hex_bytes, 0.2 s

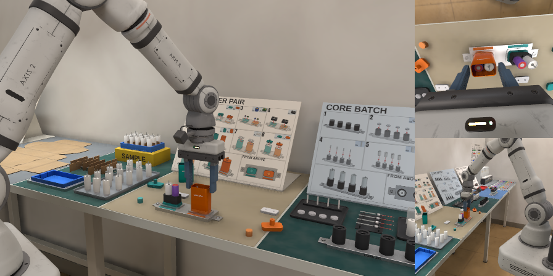R -15 325 907, 0 100 0, -89 0 46, 58. Base. Camera 1208, 0 21 98, 100 0 0

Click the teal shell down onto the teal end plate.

7C682A63C8008007B978E800800800
